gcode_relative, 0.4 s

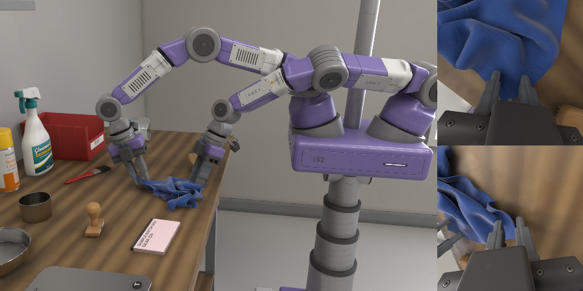R 217 -620 937, -7 34 -94, 18 -92 -34, 20. L 161 -467 918, 21 -35 -91, -86 -51 0, 31. Camera 1186 -284 1404, -93 -11 -34, -13 99 3

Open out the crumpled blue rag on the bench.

T1 G91 G1 X-0.1 Y0.4 Z0.3 A0.0 B0.0 C0.0 S14.0
T2 G91 G1 X-1.4 Y2.0 Z-1.2 A-0.2 B-0.2 C0.0 S21.1
